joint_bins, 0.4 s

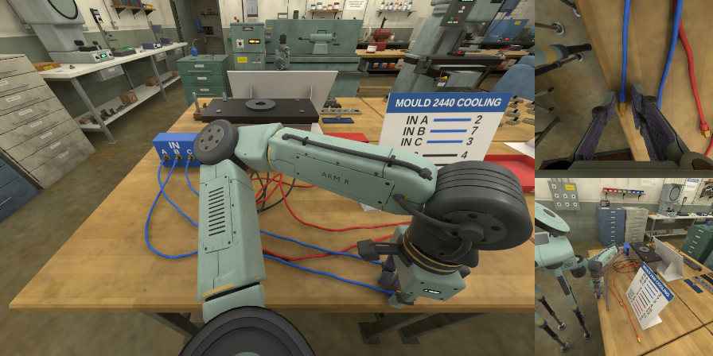R joints -3 106 59 139 -120 -90 -24, 288 -284 21, -6 -12 -99, 88 -48 1, 26. Torso joints 538. Base. Head -14 41. Camera 237 -20 405, 73 -19 -66, -25 -97 0

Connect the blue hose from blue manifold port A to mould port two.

128 128 128 128 128 128 128 0 128 128 128 128 128 128
